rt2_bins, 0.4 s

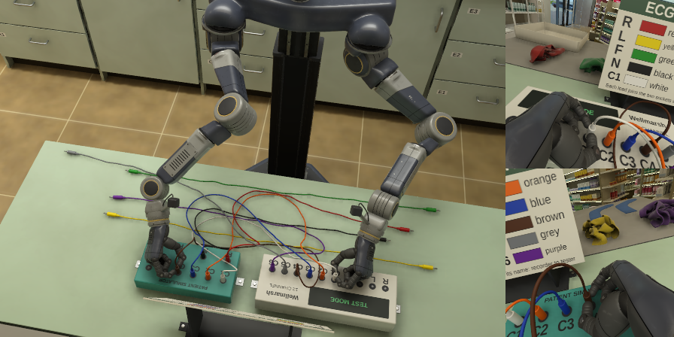R 719 -211 56, 31 66 -68, 91 -42 1, 3, tips 19 34 106, 18 58 108, 6 46 63, -10 43 55, -22 42 51. L 670 208 74, 32 -67 -67, -91 -42 -1, 3, tips 18 -34 106, 19 -58 108, 7 -45 63, -10 -43 56, -22 -42 51. Base. Camera 1362 103 1427, -60 -10 -80, -18 98 1

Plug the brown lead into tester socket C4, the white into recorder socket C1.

0 128 128 129 92 145 127 236 128 127 128 128 130 128 128 127 132 128 127 132 128 127 130 128 128 129 165 144 130 238 128 129 128 128 126 128 128 129 132 128 129 131 128 129 130 128 128 128
